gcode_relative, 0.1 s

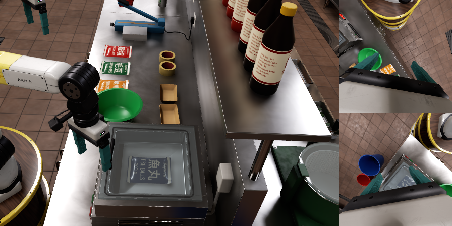R 243 -553 474, 3 -6 -100, -9 99 -6, 90. L 495 154 503, 0 0 -100, 0 100 0, 110. Camera -106 -1097 1224, 57 47 -67, 69 -72 8

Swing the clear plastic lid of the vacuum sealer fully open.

T1 G91 G1 X12.6 Y13.2 Z-14.0 A-2.1 B-1.0 C2.9 S81.8
